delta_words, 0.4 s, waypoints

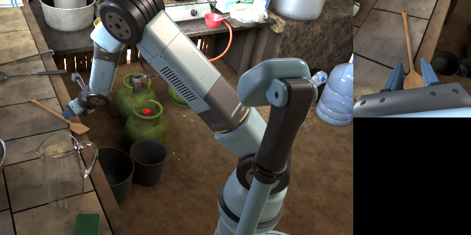R -292 932 1135, -54 75 38, 57 0 82, 40. Camera 1709, 6 63 78, 99 -10 0

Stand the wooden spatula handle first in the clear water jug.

R left 5 down 7 tipaway 1
